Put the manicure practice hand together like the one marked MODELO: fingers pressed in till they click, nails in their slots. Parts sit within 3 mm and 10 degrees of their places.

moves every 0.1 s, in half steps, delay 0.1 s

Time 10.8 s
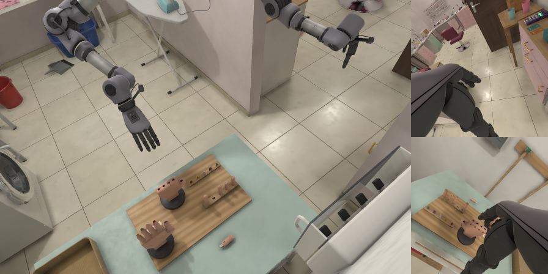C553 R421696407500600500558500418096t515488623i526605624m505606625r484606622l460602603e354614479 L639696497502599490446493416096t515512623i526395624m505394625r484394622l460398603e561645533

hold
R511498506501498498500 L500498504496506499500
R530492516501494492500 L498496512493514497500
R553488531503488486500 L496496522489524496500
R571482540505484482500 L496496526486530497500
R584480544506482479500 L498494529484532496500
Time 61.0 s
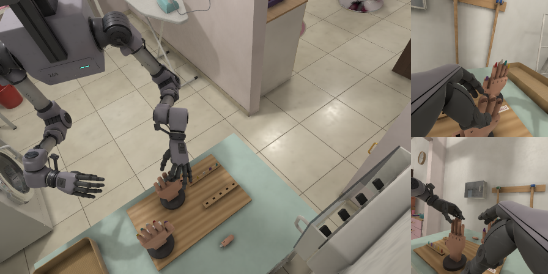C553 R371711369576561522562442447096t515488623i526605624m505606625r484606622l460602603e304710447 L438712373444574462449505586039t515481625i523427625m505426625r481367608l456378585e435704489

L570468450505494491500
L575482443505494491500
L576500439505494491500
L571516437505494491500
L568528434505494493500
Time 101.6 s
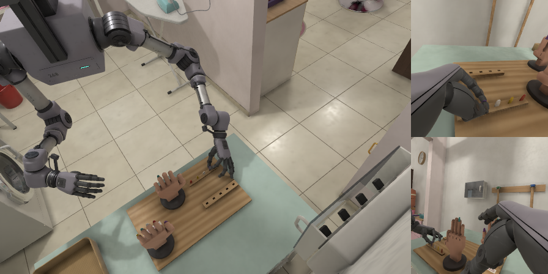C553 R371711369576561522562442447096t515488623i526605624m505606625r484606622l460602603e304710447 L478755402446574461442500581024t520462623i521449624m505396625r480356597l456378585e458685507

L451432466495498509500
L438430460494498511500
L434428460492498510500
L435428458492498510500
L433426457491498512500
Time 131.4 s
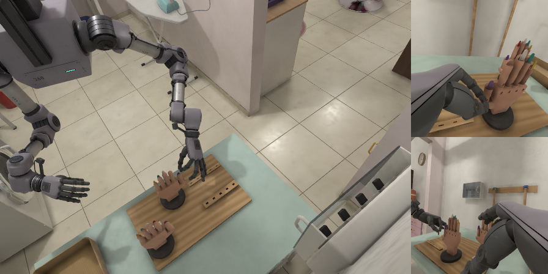C553 R358711365576561522562442447096t515488623i526605624m505606625r484606622l460602603e291710444 L448732389442570459442500582023t520460624i521448624m505396625r480356597l456378585e445682508

L480412469493502512500
L483418461493502512500
L486428458493502512500
L492458465495500509500
L498494478
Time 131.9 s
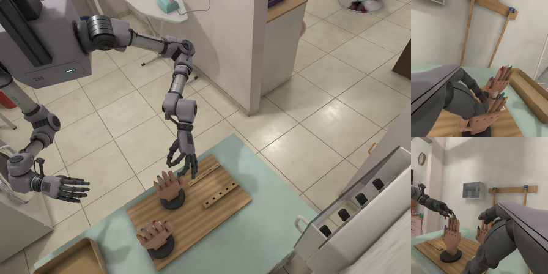C553 R358711365576561522562442447096t515488623i526605624m505606625r484606622l460602603e291710444 L442709381434562457444498583023t520460624i521448624m505396625r480356597l456378585e454673504

L498506489499500502500
hold
hold
hold
hold
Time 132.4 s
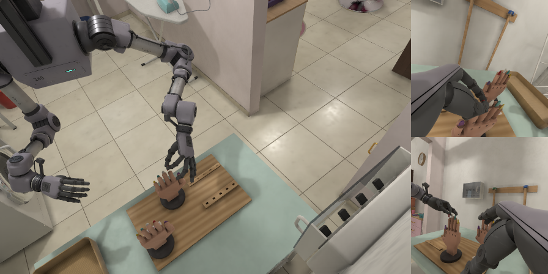C553 R358711365576561522562442447096t515488623i526605624m505606625r484606622l460602603e291710444 L442708378433560456444498583023t520460624i521448624m505396625r480356597l456378585e452677502

hold
L503508497496496499500
L504516495493492497500
L501514496494494498500
L500508500
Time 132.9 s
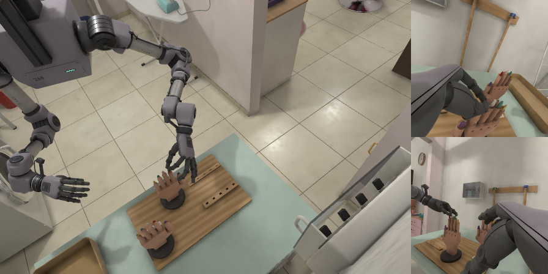C553 R358711365576561522562442447096t515488623i526605624m505606625r484606622l460602603e291710444 L442710377436559452441501581023t520460624i521448624m505396625r480356597l456378585e449680502

L504502501
L504502501
L504502501
L502502501
L498502499504500495500
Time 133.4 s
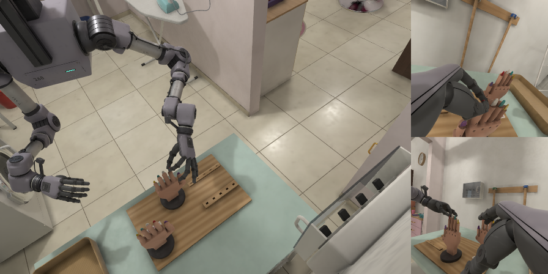C553 R358711365576561522562442447096t515488623i526605624m505606625r484606622l460602603e291710444 L443711377436559451441502581023t520460624i521448624m505396625r480356597l456378585e448681502

L494502498506500489500
L496502499505500491500
hold
hold
hold
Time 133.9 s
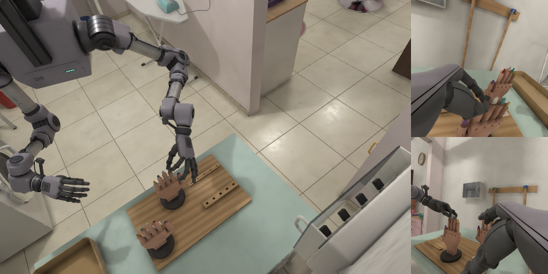C553 R358711365576561522562442447096t515488623i526605624m505606625r484606622l460602603e291710444 L443711377439564454441502581023t520460624i521448624m505396625r480356597l456378585e447683502

L497502497505500491500
L493504495509500482500
L495502496508500486500
L498502499
hold
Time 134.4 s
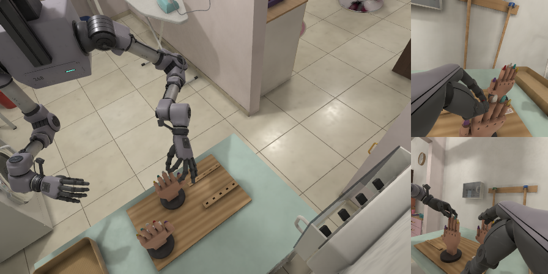C553 R358711365576561522562442447096t515488623i526605624m505606625r484606622l460602603e291710444 L442712377445571457441503581023t520460624i521448624m505396625r480356597l456378585e443687499

hold
hold
hold
Lt501512499i501494500
Lt502510498
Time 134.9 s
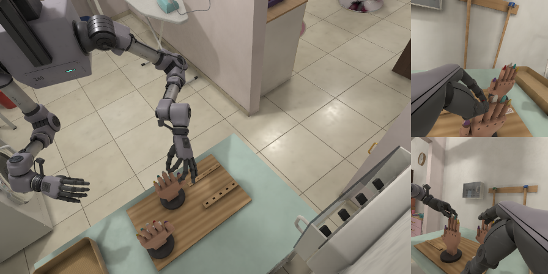C553 R358711365576561522562442447096t515488623i526605624m505606625r484606622l460602603e291710444 L442712377445571457441503581024t520461624i521448624m505396625r480356597l456378585e443687499

Lt503511498
Lt500507501i501494500
Lt498502502i501493501
Lt498500502
hold
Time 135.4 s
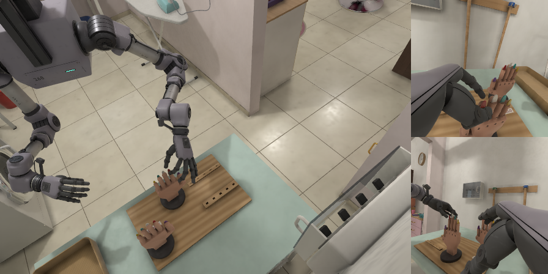C553 R358711365576561522562442447096t515488623i526605624m505606625r484606622l460602603e291710444 L442712377445571457441503581041t521473623i522437625m505396625r480356597l456378585e443687499

Lt499499501
hold
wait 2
L505484504t495510500i501489500m500523501r503523518l503514513
L512470507t495514500i501485500m500525500r506559525l509538523
L531460508t496515499i501484500m500515499r505550519l507531519
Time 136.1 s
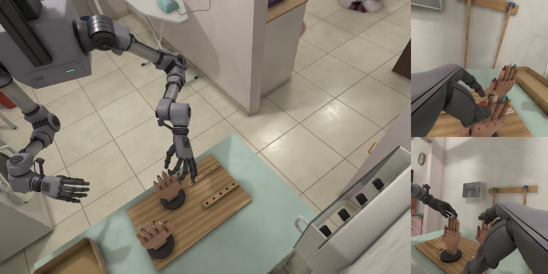C553 R358711365576561522562442447096t515488623i526605624m505606625r484606622l460602603e291710444 L442711377445571457441503581041t519474625i522433625m505402626r481361603l456381589e445686500

L547460505t499513499i501488500m500499499r503530505l504519510
L560462499t500512500i501489500m500492500r500505500l500498501
L563472496t500512500i501489500m500490500r500496500l500499501
L553480496t500511500i501489500m500489500r499492500l499496499
L537488497t500511500i501490500m500489500r499490500l499493497
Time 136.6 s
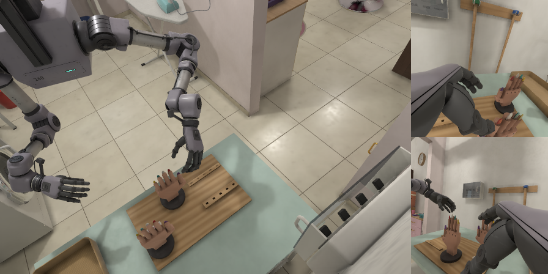C553 R358711365576561522562442447096t515488623i526605624m505606625r484606622l460602603e291710444 L455701377445571457441503581070t515496624i524410625m505411625r485410622l463409608e462663501

L520494499t500508500i501492500m500492500r499492500
hold
Li500499500
hold
hold
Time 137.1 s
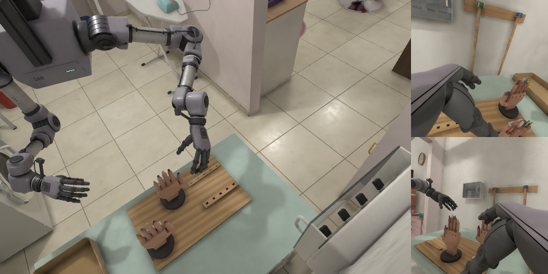C553 R358711365576561522562442447096t515488623i526605624m505606625r484606622l460602603e291710444 L460700377445571457441503581093t515507624i525399626m505399625r484399622l461403606e466656500

hold
hold
hold
hold
hold
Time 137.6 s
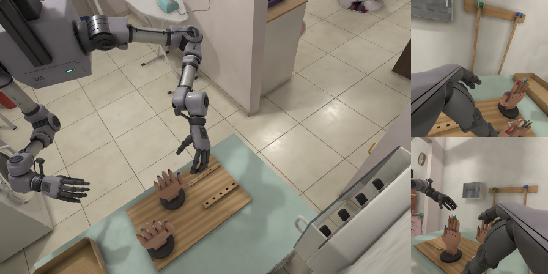C553 R358711365576561522562442447096t515488623i526605624m505606625r484606622l460602603e291710444 L460700377445571457441503581093t515507624i525399626m505399625r484399622l461403606e466656500

hold
hold
hold
hold
hold
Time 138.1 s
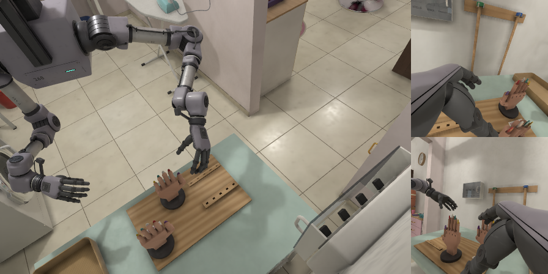C553 R358711365576561522562442447096t515488623i526605624m505606625r484606622l460602603e291710444 L460700377445571457441503581093t515507624i525399626m505399625r484399622l461403606e466656500

done
